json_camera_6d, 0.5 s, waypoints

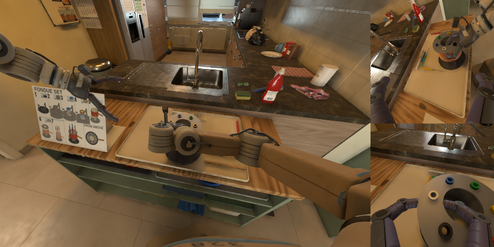R -67 5 590, 0 -15 99, 100 0 0, 40, tips 0 -31 130, 0 26 130. L -247 -95 489, 70 22 68, 13 89 -43, 126, tips 0 92 134, 0 -92 135. Base. Head -13 44. Camera 588, 0 -72 -69
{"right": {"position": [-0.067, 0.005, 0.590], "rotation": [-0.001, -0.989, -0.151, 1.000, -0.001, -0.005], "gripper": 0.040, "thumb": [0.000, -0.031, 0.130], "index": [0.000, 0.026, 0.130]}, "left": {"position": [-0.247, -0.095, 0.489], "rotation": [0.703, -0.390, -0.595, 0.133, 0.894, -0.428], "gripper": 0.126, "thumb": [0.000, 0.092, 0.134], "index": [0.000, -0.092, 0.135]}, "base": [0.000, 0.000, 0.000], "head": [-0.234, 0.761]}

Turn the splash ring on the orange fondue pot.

{"right": {"position": [-0.067, 0.005, 0.590], "rotation": [-0.001, -0.989, -0.151, 1.000, 0.000, -0.004], "gripper": 0.058, "thumb": [0.000, -0.038, 0.135], "index": [0.000, 0.037, 0.136]}, "left": {"position": [-0.247, -0.095, 0.489], "rotation": [0.703, -0.390, -0.595, 0.133, 0.894, -0.428], "gripper": 0.126, "thumb": [0.000, 0.092, 0.134], "index": [0.000, -0.092, 0.135]}, "base": [0.000, 0.000, 0.000], "head": [-0.234, 0.761]}
